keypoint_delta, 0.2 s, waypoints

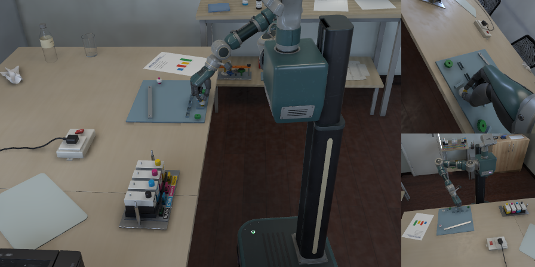R -42 972 1658, 0 100 0, -91 0 -41, 0, tips 15 35 124, 16 55 125, 7 44 73, -10 40 65, -21 39 59. Base. Camera 1768, -3 57 82, 100 5 0

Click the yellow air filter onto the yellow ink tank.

R496473496500500500500500500t501514495i502487495m500500497r500500497l501500498 B500500500
